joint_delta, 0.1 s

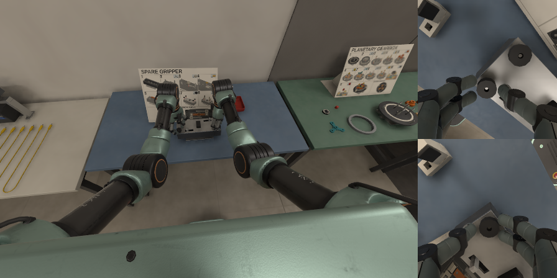R joints 42 -14 56 -11 -98 -139, 615 -108 899, 0 0 -100, -84 55 0, 27, tips 0 -23 145, 12 22 147, -12 22 146. L joints 41 -15 56 -11 -98 138, 613 103 899, 0 0 -100, 64 -77 0, 27, tips 0 22 146, 12 -21 146, -12 -21 146. Torso joints 781. Base. Camera 125 -7 1530, 54 -5 -84, -10 -100 0

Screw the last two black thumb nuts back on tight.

R501500495500505231499t500500500i500500500m500500500 L501502495502504770501t500499500i500500500m500500500 B500500500
